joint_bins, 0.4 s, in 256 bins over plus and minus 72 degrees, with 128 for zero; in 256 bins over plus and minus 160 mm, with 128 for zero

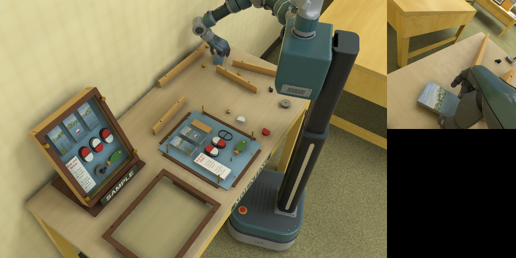R joints 71 57 -107 72 91 -94 -162, 408 -438 35, 0 -17 -98, -100 -3 0, 41, tips 15 8 124, 15 85 125, 6 44 74, -10 40 66, -21 39 59. Torso joints 777. Base. Camera 133 1117 1326, 17 -61 -77, -97 -26 0

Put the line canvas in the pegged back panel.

125 126 128 125 128 130 127 81 128 131 128 128 123 128 128 128 128 128 128 128 128 128 128 128 128 128 128
